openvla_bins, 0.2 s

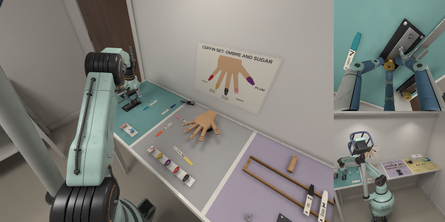R -202 -77 965, 7 75 66, -77 -38 51, 32, tips 0 -24 147, 21 12 147, -21 12 147. Base. Camera 1449, -6 -75 -66

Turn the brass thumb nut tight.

128 129 128 128 125 125 57 128 128 128 128 128 128 128 128 128 128 128 128
